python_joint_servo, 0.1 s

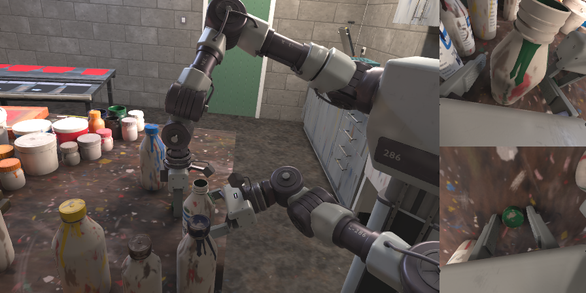R joints -56 134 15 102 -39 14 -11, 459 -417 3, 0 0 -100, 53 85 0, 53. L joints 62 -9 -101 92 16 -71 70, 506 -291 71, 77 -51 -39, -56 -83 0, 104. Torso joints 749. Camera 792 103 497, -60 -67 -44, -77 64 7
right.servo_j([-0.972, 2.347, 0.265, 1.787, -0.672, 0.240, -0.186])
right.gripper.move(0.053)
left.servo_j([1.076, -0.164, -1.766, 1.607, 0.286, -1.231, 1.214])
left.gripper.move(0.104)
torso.move(0.749)

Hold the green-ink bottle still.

right.servo_j([-0.977, 2.356, 0.266, 1.782, -0.676, 0.244, -0.183])
right.gripper.move(0.025)
left.servo_j([1.073, -0.165, -1.760, 1.603, 0.280, -1.229, 1.213])
left.gripper.move(0.064)
